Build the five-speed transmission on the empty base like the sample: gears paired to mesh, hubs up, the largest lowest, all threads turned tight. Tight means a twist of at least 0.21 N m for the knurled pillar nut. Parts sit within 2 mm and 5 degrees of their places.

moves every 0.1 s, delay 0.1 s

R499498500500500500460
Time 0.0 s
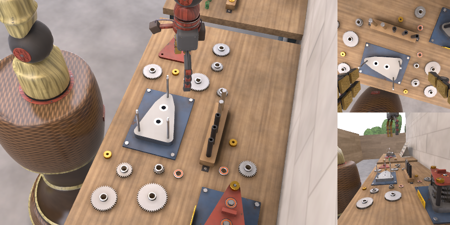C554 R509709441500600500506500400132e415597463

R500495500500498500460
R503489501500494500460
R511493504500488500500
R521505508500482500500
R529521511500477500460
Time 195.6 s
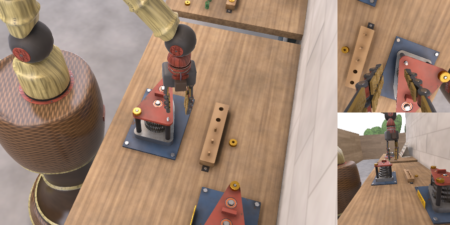C554 R507746437499600500401499485046e433606458

R551513494500472498500
R550516495500471498500
R548520495500471498500
R545524495500471499500
R541530496500471499500
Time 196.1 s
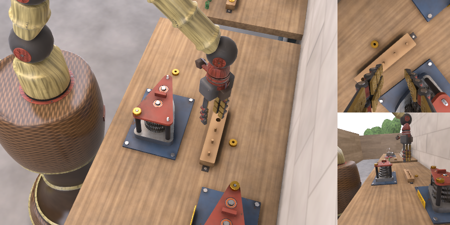C554 R534754435499600500422499438046e456618454

R537535496500472498500
R528542497500472498500
R520544498500473498500
R510542499500478499500
R504535500499485498500
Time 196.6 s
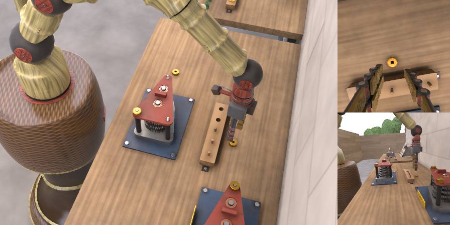C554 R552774433499600501462500407046e475635450

R500525500499492498500
R498515500
R499506500
hold
R499499501
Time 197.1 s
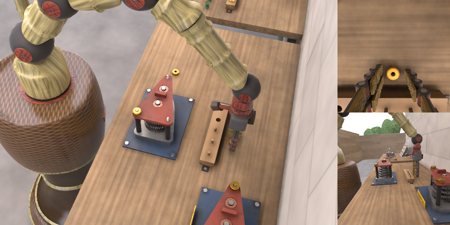C554 R553787433500600500476500403046e480643449

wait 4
R499497501
hold
hold
R498499501
hold
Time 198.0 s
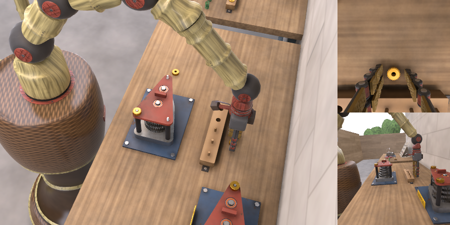C554 R553786433500600500476500403046e480643449

R499499500500500500472
R500500500
hold
hold
hold
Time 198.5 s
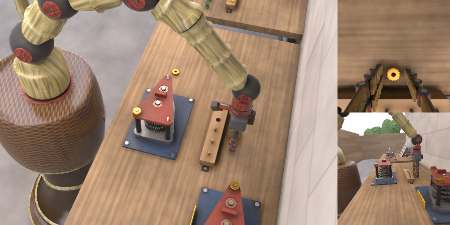C554 R553787433500600500476500403046e480643449

hold
hold
hold
hold
hold
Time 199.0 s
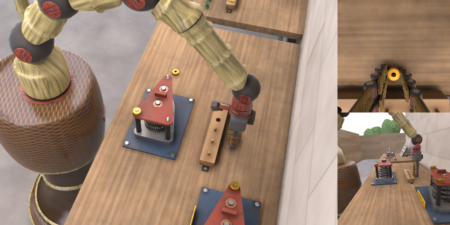C554 R553787433500600500476500403026e480643449

hold
R498490501500497500500
R497479501500493500500
R495463500500485500500
R491452500500477500500
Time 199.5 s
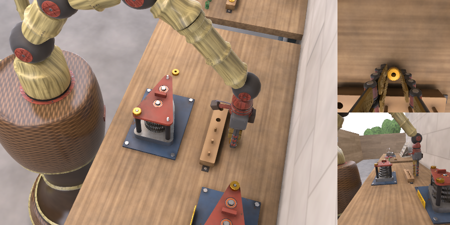C554 R553784433500600500480500402025e478641450

R485446501500472500500
R477447501500470501500
R469452501500469501500
R463457501500469500500
R456465501500470501500
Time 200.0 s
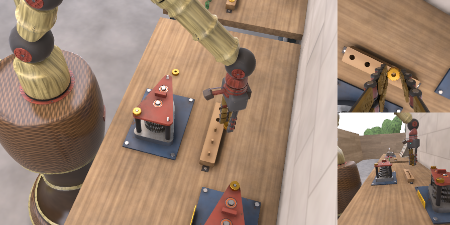C554 R544759433501600500528500404025e463624452

R451471500500470501500
R448478501500470501500
R446482501499470501500
R444487501499470501500
R445491501500470501500
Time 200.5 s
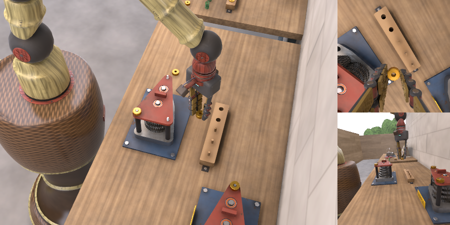C554 R519746433501600500573499432025e440609455

R451498501500473501500
R460504500500478501500
R476509500500485501500
R489510500500491501500
R497507500
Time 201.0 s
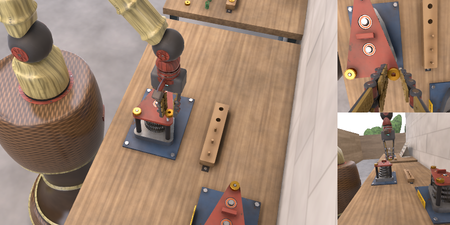C554 R498746434501600500595499469025e425604458

hold
hold
hold
hold
R499500500
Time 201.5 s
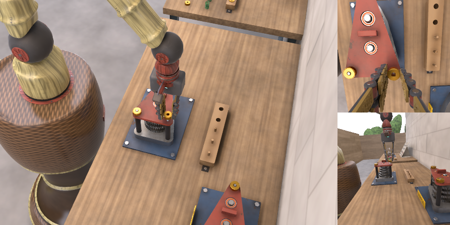C554 R497748434500600500596500472025e426605457

R499503500
R499504500
R499504500
R499505500
R499506500500503500500
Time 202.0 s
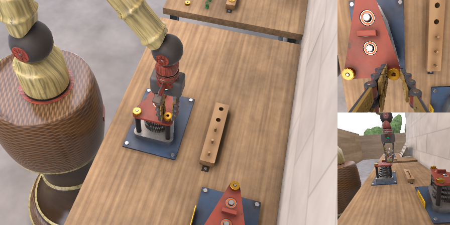C554 R497750434500600500596500472025e427605457

R499503500500521500500
R499500501500541500500
R499500501500553500500
R499500501500555500500
R499500501500555500500
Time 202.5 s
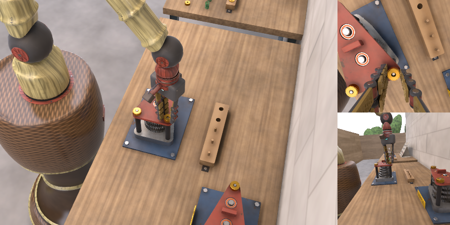C554 R497751434500600500572500430025e429606457

R499500501501555500500
R499500501501555500500
R499500501501552500500
R499500501501533500500
R499500501500513500500
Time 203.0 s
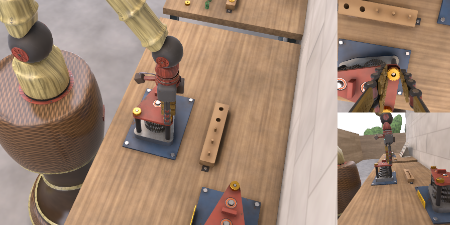C554 R497751434500600500484500401025e429606457

hold
hold
R499500501501500500510
R499501501501500500505
hold
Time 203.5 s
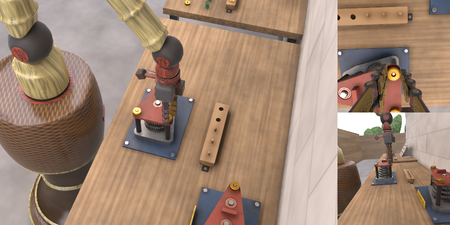C554 R497751434500600500472500404025e429606457

hold
hold
hold
R498498498
R499498495
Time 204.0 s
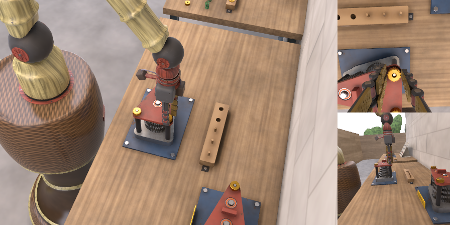C554 R497752434500600500472500404031e429606456

R509499492
R519499492
R514499497
R498499505
R478498513499500499500
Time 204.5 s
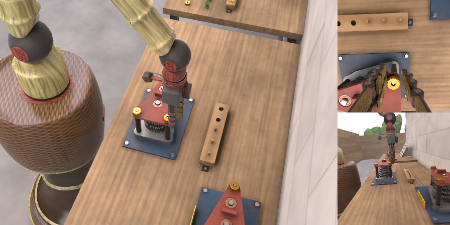C554 R502752432499600501472501404031e433608455

R469497514
R472498507
R485499498
R505499492
R520500490
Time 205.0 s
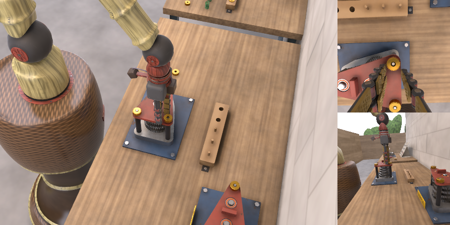C554 R491752435501600500472500404031e425605458

R529499489
R527499490
R513499497
R495498506
R478498513
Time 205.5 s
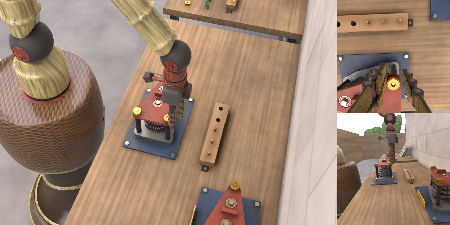C554 R502752432500600501472500404031e433608455

R469498515
R473499507
R484499498
R505499491
R520499490
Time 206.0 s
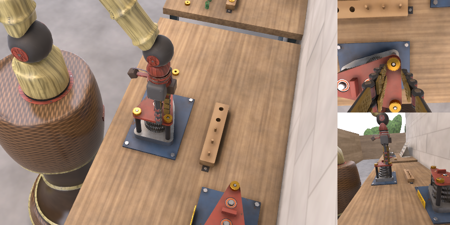C554 R491752435501600500472500404031e425605458

R529499489
R527499490
R513499498
R496498506
R478498513
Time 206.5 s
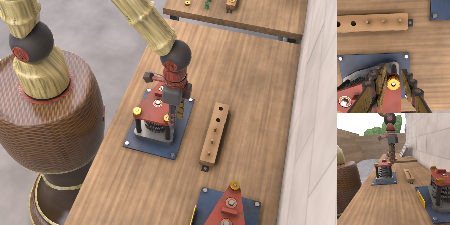C554 R502752432500600501472500404031e433608455

R469498514
R472499507
R484499498
R504499492
R520499490
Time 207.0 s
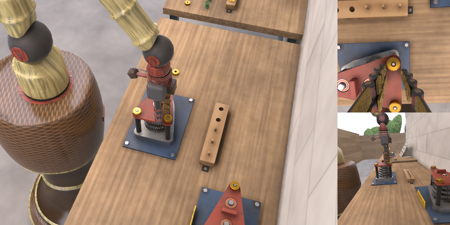C554 R491752435501600500472500404031e425605458

R529499489
R528499490
R513498497
R495498506
R477498513
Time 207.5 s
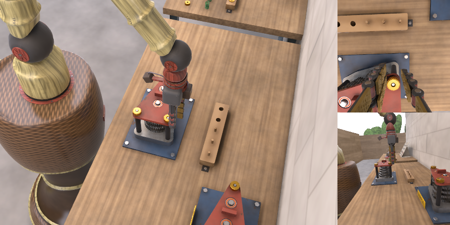C554 R502752432500600500472500404031e433608455

R469498515
R473498507
R485499498
R505499491
R518500491
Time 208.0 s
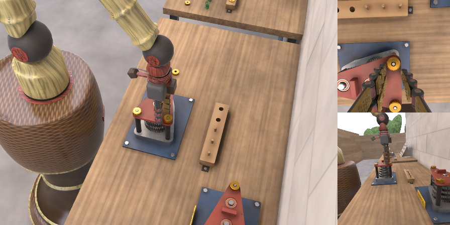C554 R491752435501600500472500404031e425605458

R517499492
hold
hold
hold
R510498495
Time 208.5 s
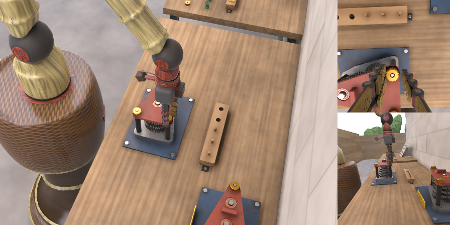C554 R497752433500600500472500404031e429606456

R520498493
R515498497
R498499505
R479499512
R469497515
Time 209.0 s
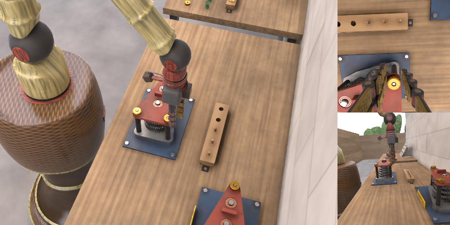C554 R501753432500600500472500404031e432607455

R472497507
R484498498
R504499492
R520500490
R529500489
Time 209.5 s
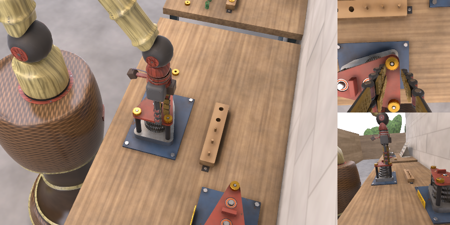C554 R492752434501600500473500404031e426605457

R528499490
R513498497
R495498506
R477498513
R469498515
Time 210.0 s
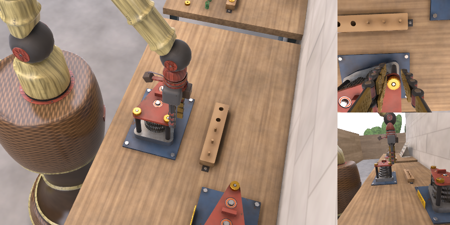C554 R501753432500600500472500404031e432607456

R473498507
R485499498
R505499491
R520500490
R529499489
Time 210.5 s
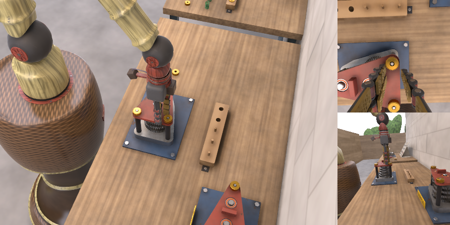C554 R492752434500600500473500404031e426605457

R528499490
R513498497
R495498506
R478498513
R469498515
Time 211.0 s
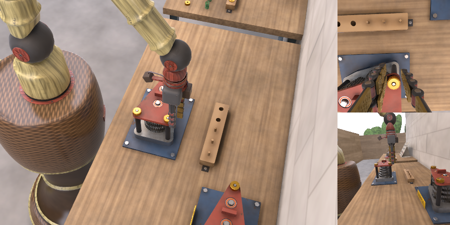C554 R501752432500600500472500404031e432607456

R473499507
R484499498
R504499492
R519499490
R526499489
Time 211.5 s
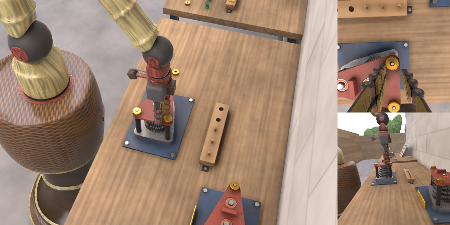C554 R492752435501600500473500404031e426605457

R522499491
R510498497
R500498502
R491498505
R488498505
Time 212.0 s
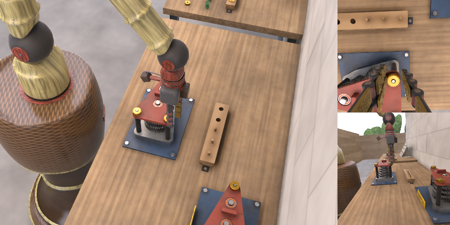C554 R500752432500600500472500404031e431607456

R491498503
hold
hold
hold
hold
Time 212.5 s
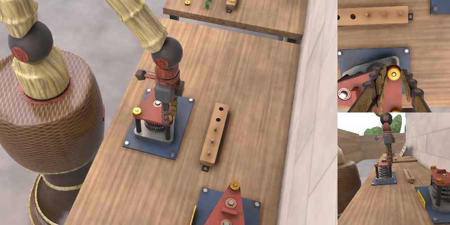C554 R497752434500600500472500404031e429606456

hold
R498498501500502500485
R499499501500505500500
R499499500500511500500
R499499500500519500500
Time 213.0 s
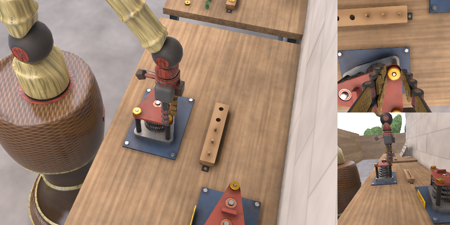C554 R497752434500600500469500405031e429606457

R499498500500534500500
R499498501501549500500
R499498501501557500500
R499498501500558500500
R499498501500558500500
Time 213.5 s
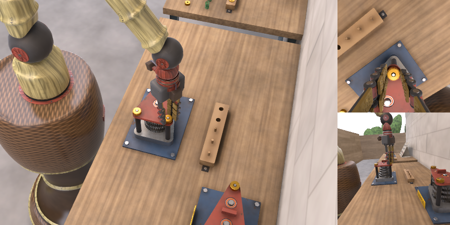C554 R497752434500600500417500444026e429606456

R499499501500559499500
R499499500500560499500
R499498500501556500500
R499498501501536500500
R499498501500516500500
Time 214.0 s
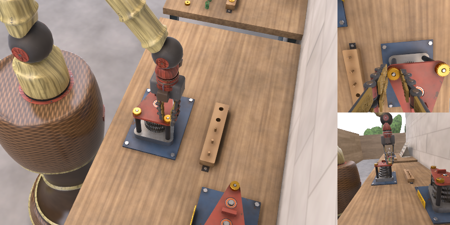C554 R497752434500600500409500541026e429606456

hold
hold
R499498500500500499520
R499497500
hold
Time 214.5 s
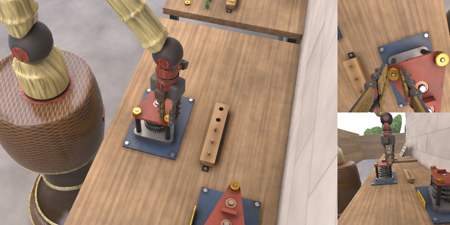C554 R497752434500600500415500552025e429606457

R499497500500501500500
hold
R499497500500500500500
R499491501
R499482502500498500500
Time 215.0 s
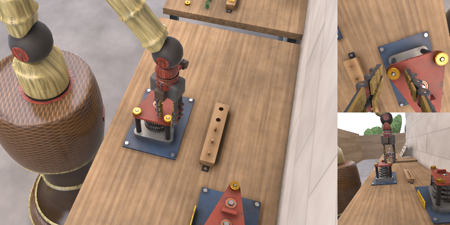C554 R497752434500600500415500553046e429606457

R499473510500492500500
R500470520500485500500
R503477536500479500500
R504488549500476500500
R505496556500474500500
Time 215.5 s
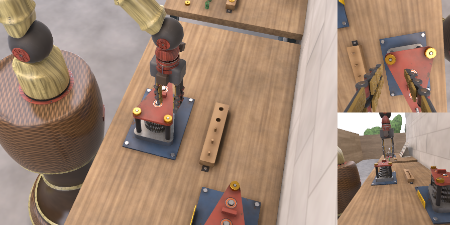C554 R498740442500600500407500536046e421602461

R504500557501474500500
R504503556501474500500
R504505555501474500500
R504508555501474500500
R504512555502474500500
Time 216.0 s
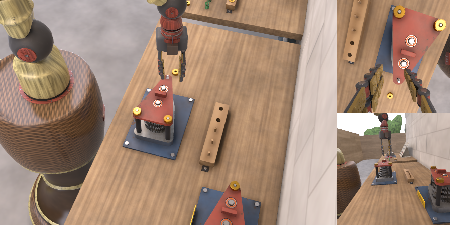C554 R500741471500600499400500490046e421602469

R504516553502474500500
R504520551501474500500
R504525549501474500500
R503531545501474500500
R503538538502475500500
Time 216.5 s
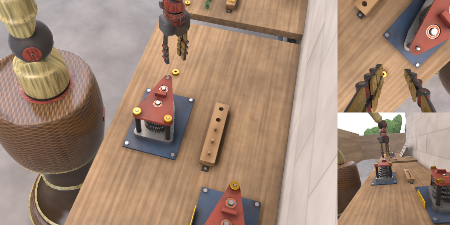C554 R503750498500600499416499446046e431607479

R502544531502475500500
R502548523501474499500
R501550515501475499500
R500546508501481499500
R499538503501487500500
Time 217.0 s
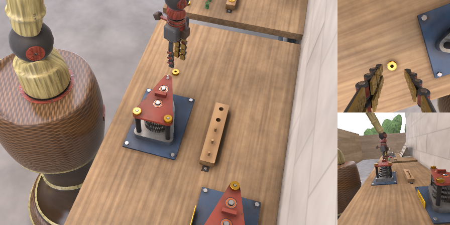C554 R504773514500600499448499414046e447619490

R499526500501493499500
R499516499
R499507499
R499502499501500500500
R499499499
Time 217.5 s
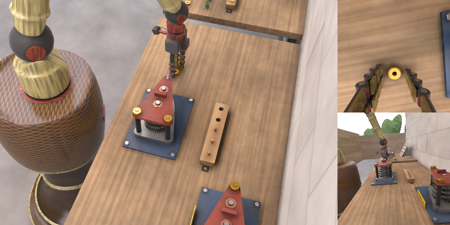C554 R504786515500600500459500409046e455626494

hold
hold
hold
R499498498
hold
R500499498
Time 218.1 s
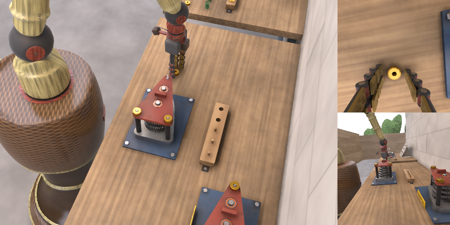C554 R504786515500600500459500409046e455626494

hold
hold
R499498499
R499498499500500500472
R499499498
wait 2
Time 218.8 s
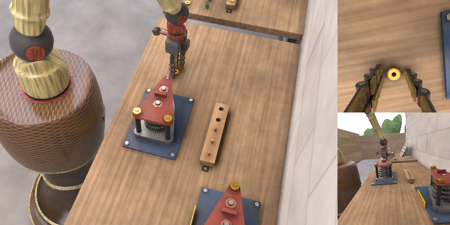C554 R504787514500600500459500409046e455627494

hold
hold
hold
hold
hold
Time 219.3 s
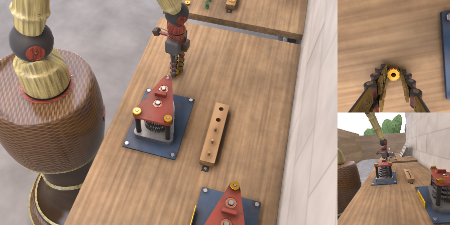C554 R504787514500600500459500409026e455627494

hold
R498490499500497500500
R498482499500493500500
R499471497500484499500
R498466495500476500500
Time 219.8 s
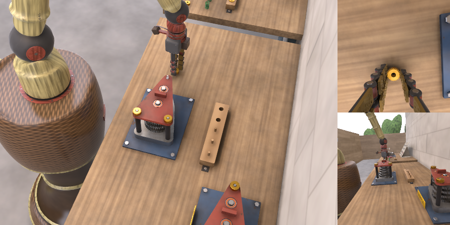C554 R504784514500600500463500407025e453624493

R499462493500473500500
R497464491500472501500
R497465487500472500500
R496466484499472500500
R495468481499472500500
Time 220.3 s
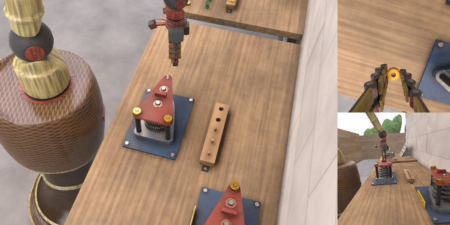C554 R504766511500600501510501400025e442614486

R495470478499472500500
R494473475500472500500
R494475472500472500500
R493478470499472500500
R493481468499472500500
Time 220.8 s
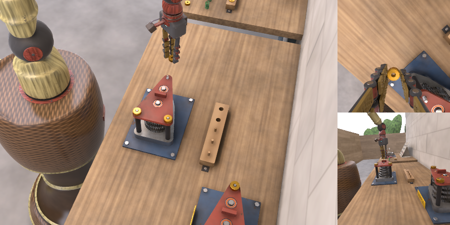C554 R501752499501600501557500418025e431607478

R492484467499472500500
R493487467499472500500
R492493468499473500500
R494498471499476500500
R496505481499482500500
